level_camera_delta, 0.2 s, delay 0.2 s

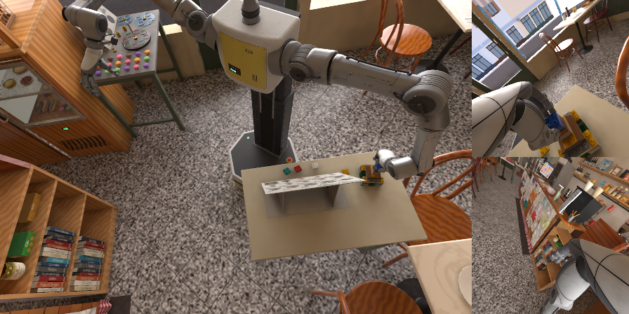R -624 713 746, 0 100 0, -58 0 -82, 104, tips 9 -10 133, 25 112 135, 6 113 135, -11 113 131. L 567 1124 496, 0 100 0, -12 0 -99, 26, tips 15 -29 134, 25 -71 135, 7 -70 135, -11 -47 60. Base. Camera 1268, -10 88 46, 99 11 0

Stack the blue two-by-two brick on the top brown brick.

R500500500 L503500496500500500485t502468488i498515495m498516494r500500500
